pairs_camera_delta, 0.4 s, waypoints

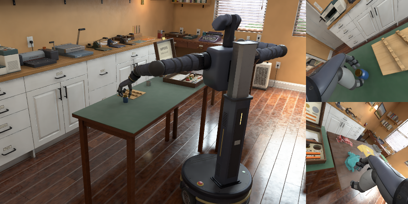R 667 -369 2421, -7 85 52, -23 -52 82, 39, tips 15 20 124, 24 74 126, 7 74 125, -10 40 66, -21 39 59. L -196 -48 1955, -3 93 37, 96 13 -26, 40, tips 15 -19 125, 24 -74 126, 6 -74 126, -10 -40 66, -22 -39 59. Base. Camera 1510, 3 -93 -37

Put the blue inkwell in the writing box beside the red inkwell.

R: position x=+0 y=+0 z=+0 grip=-1 thumb thumb_x=+0 thumb_y=+0 thumb_z=+0 index index_x=+0 index_y=+0 index_z=+0 middle middle_x=+0 middle_y=+0 middle_z=+0 ring ring_x=+0 ring_y=+0 ring_z=+0 little little_x=+0 little_y=+0 little_z=-1 | L: position x=+0 y=+1 z=+0 grip=-12 thumb thumb_x=+0 thumb_y=-6 thumb_z=+0 index index_x=+0 index_y=+6 index_z=+0 middle middle_x=+0 middle_y=+7 middle_z=+0 ring ring_x=+0 ring_y=+0 ring_z=+0 little little_x=+0 little_y=+0 little_z=+0 | base forward=+0 left=+0 turn_left=+0.0
